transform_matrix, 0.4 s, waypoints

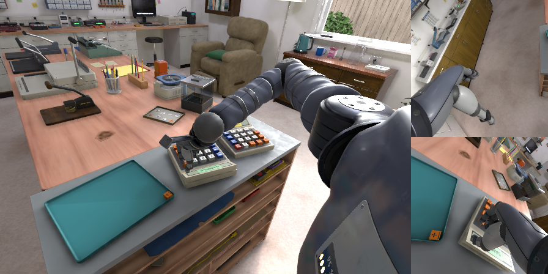R 393 -393 74, 0 0 -100, 62 -78 0, 14, tips 15 26 124, 15 67 125, 6 43 74, -10 40 66, -21 39 60. L 503 197 294, 0 0 -100, -100 0 0, 96, tips 15 12 123, 21 -106 124, 4 -106 125, -13 -107 122, -28 -104 102. Base. Camera 255 123 534, 13 -83 -55, -98 -19 6
right matrix: 0.784 0.621 -0.001 0.393 0.621 -0.784 -0.005 -0.393 -0.004 0.003 -1.000 0.074; gripper: 0.014; thumb: 0.015 0.026 0.124; index: 0.015 0.067 0.125; middle: 0.006 0.043 0.074; ring: -0.010 0.040 0.066; little: -0.021 0.039 0.060
left matrix: -0.001 -1.000 0.000 0.503 -1.000 0.001 0.000 0.197 0.000 0.000 -1.000 0.294; gripper: 0.096; thumb: 0.015 0.012 0.123; index: 0.021 -0.106 0.124; middle: 0.004 -0.106 0.125; ring: -0.013 -0.107 0.122; little: -0.028 -0.104 0.102
base: 0.000 0.000 0.000

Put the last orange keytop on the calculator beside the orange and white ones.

right matrix: 0.538 0.843 -0.002 0.425 0.843 -0.538 -0.004 -0.314 -0.004 0.000 -1.000 0.055; ring: -0.010 0.040 0.067; little: -0.021 0.040 0.059
base: 0.000 0.000 -0.001
